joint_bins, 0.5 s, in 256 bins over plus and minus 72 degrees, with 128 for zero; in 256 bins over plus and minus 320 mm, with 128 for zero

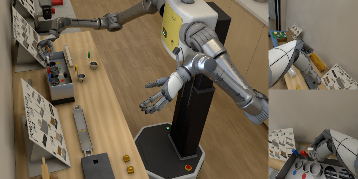R joints 34 37 -14 81 76 -56 26, 757 -249 221, -3 77 -64, 100 4 0, 7, tips 16 37 134, 26 60 135, 6 60 135, -11 46 60. L joints -26 66 61 136 -117 77 -77, 427 477 495, 74 -36 -56, -41 -91 5, 104, tips 9 10 133, 25 -112 135, 6 -113 135, -11 -113 131. Torso joints 850. Base. Camera 770 1286 1267, -26 -71 -65, -95 30 6

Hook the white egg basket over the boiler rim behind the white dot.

128 128 128 128 128 128 128 0 128 128 128 128 128 128 128 129 128 128 128 128 128 128 128 128 128 128 128 255 128 128 128 128 128 128 128 128 128 128 128 128 128 128 128 128
